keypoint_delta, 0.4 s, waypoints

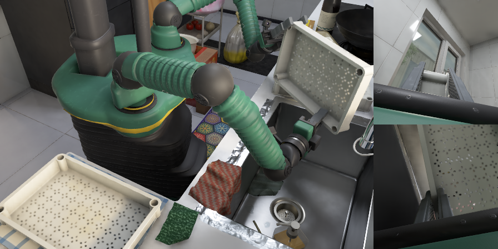R 412 627 783, 67 -10 74, -10 -99 -4, 11. L 343 421 993, 29 -74 -60, -93 -6 -37, 45. Base. Camera 901, 0 65 76, 100 0 0

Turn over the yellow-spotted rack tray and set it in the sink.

R500500501499489499501510499 L500499500477500490523502509 B500500500
